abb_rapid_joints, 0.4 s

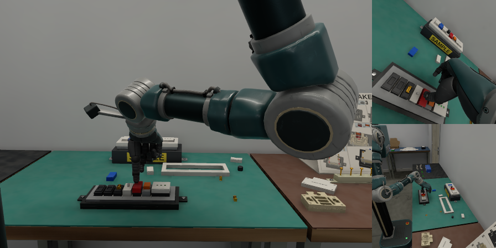R joints 6 33 -50 114 -5 -70 59, 401 -70 57, -1 1 -100, 100 1 -1, 30, tips 19 16 125, 15 79 125, 7 43 74, -10 40 66, -21 39 60. Torso joints 875. Base. Camera -225 -176 309, 98 -1 -19, -1 -100 2
MoveAbsJ [5.7,33.2,-49.8,114.3,-5.1,-70.1,58.6], vmax, fine, tool0;
g_MoveTo 30.1;
Set_thumb [18.6,16.1,125.3];
Set_index [15.2,79.2,125.4];
Set_middle [6.5,43.3,74.4];
Set_ring [-9.8,40.0,66.3];
Set_little [-21.0,39.2,59.7];
Set_torso [874.5];
Set_base [0.0,0.0,0.0];

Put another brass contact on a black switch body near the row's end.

MoveAbsJ [5.5,33.3,-49.7,114.6,-5.4,-70.0,58.8], vmax, fine, tool0;
g_MoveTo 32.7;
Set_thumb [15.0,13.9,124.1];
Set_index [15.2,79.4,125.4];
Set_middle [6.5,43.3,74.5];
Set_ring [-9.9,39.8,65.9];
Set_little [-21.2,39.3,59.5];
Set_base [-0.1,0.0,0.0];
